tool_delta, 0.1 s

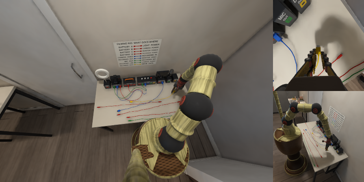R 450 965 521, 0 100 2, 83 1 -56, 17. Base. Head -6 61. Camera 1052, 0 88 48, 100 0 0

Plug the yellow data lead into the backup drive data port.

R556533501499501479483
